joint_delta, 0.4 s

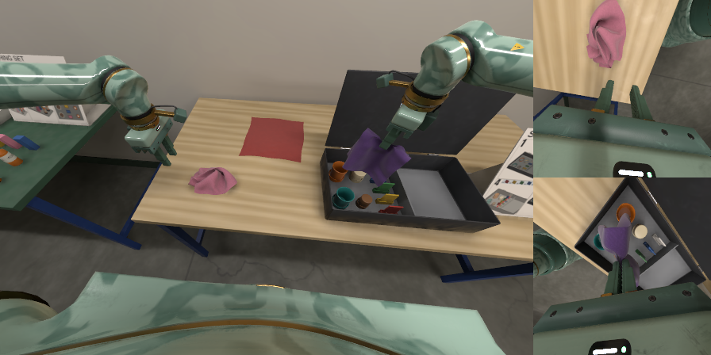R joints 109 51 -106 98 -115 99 -41, 498 -283 269, 5 -2 -100, 84 -55 5, 4. L joints 117 59 -124 109 -109 86 -70, 441 316 220, 0 0 -100, -100 3 0, 30. Torso joints 380. Base. Head 5 55. Camera 124 6 606, 57 5 -82, 9 -100 0

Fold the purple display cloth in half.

R523581468450499480252496 B500500500 E500500
